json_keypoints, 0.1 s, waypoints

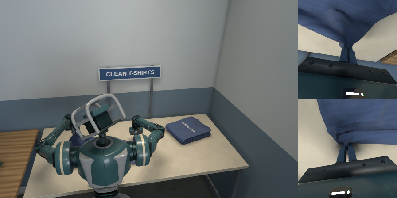R 584 -264 823, 1 0 -100, -3 100 0, 8. L 631 236 915, 39 -2 -92, 4 100 -1, 2. Base. Camera -985 -22 2045, 87 -19 -46, -19 -98 3
{"right": {"points": [582.2, -263.5, 943.2, 584.3, -277.4, 823.3, 583.5, -249.8, 823.2]}, "left": {"points": [583.8, 238.5, 1025.3, 631.1, 246.9, 914.8, 630.1, 224.5, 914.9]}, "base": [0.0, 0.0, 0.000]}

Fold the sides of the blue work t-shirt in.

{"right": {"points": [580.7, -269.2, 965.3, 588.6, -280.3, 845.6, 587.9, -257.7, 845.6]}, "left": {"points": [588.8, 237.1, 1020.6, 642.6, 244.9, 913.1, 641.7, 224.0, 913.2]}, "base": [-0.1, 0.0, 0.000]}
